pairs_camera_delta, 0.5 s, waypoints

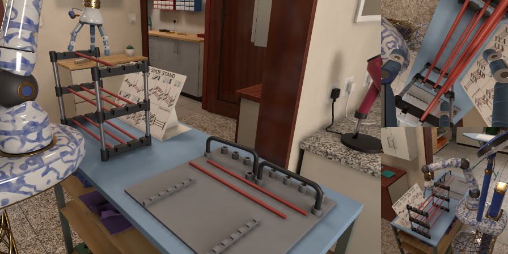R -392 -307 1145, -14 94 30, 74 -10 66, 135, tips 0 -76 149, 65 38 149, -65 37 149. Base. Camera 1366, 2 -92 -40

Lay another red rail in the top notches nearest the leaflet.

position x=+16 y=+0 z=-11 grip=+5 thumb thumb_x=+0 thumb_y=+3 thumb_z=-2 index index_x=+1 index_y=+0 index_z=-3 middle middle_x=-2 middle_y=+1 middle_z=-3
